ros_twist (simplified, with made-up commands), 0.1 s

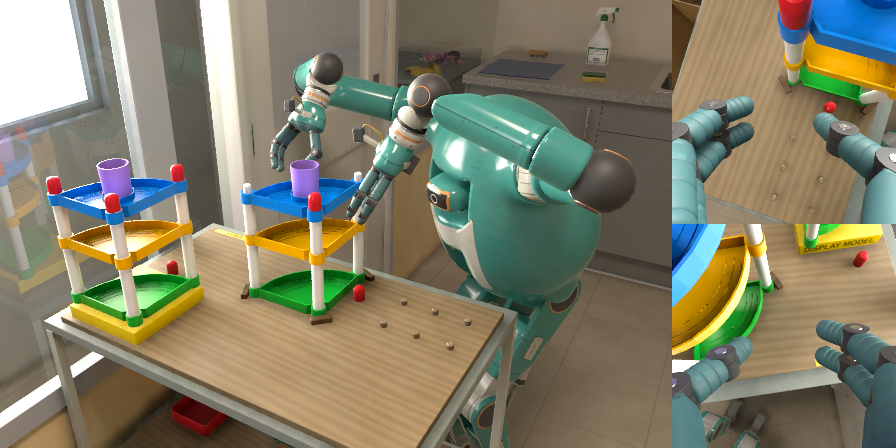R 502 -87 246, 51 29 -81, 50 -86 1, 49, tips 0 -34 146, 12 33 147, -12 32 146. L 465 221 272, 40 -24 -89, -63 -77 -8, 46, tips 0 32 146, 12 -31 146, -12 -31 147. Base. Camera 891 1166 759, -33 -83 -45, -93 38 -2

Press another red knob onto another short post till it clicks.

right_twist: {linear: {x: 0.208, y: -0.041, z: -0.125}, angular: {x: 0.02, y: -0.09, z: -0.13}}
right_gripper: {position: 0.049}
right_thumb: {thumb_x: 0.000, thumb_y: 0.000, thumb_z: 0.000}
right_index: {index_x: 0.000, index_y: 0.000, index_z: 0.000}
right_middle: {middle_x: 0.000, middle_y: 0.000, middle_z: 0.000}
left_twist: {linear: {x: -0.038, y: 0.038, z: -0.028}, angular: {x: 0.00, y: 0.00, z: 0.00}}
left_gripper: {position: 0.046}
left_thumb: {thumb_x: 0.000, thumb_y: 0.000, thumb_z: 0.000}
left_index: {index_x: 0.000, index_y: 0.000, index_z: 0.000}
left_middle: {middle_x: 0.000, middle_y: 0.000, middle_z: 0.000}
cmd_vel: {linear: {x: 0.000, y: 0.000}, angular: {z: 0.00}}
